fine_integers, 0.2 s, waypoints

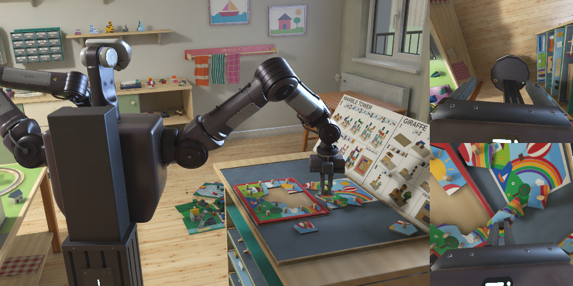R 246 -649 75, 0 -1 -100, -16 -99 1, 11. L 283 138 205, 0 0 -100, 0 -100 0, 110. Base. Camera -983 -361 667, 95 6 -32, 5 -100 -4
24627,-64940,7492,31231,-2562,79,1079,28287,13816,20474,-31402,-6,20,11000,0,0,0

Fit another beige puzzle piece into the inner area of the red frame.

26687,-58779,7395,31395,-2025,-2,0,28282,13811,20475,-31410,0,19,11000,-5,0,1
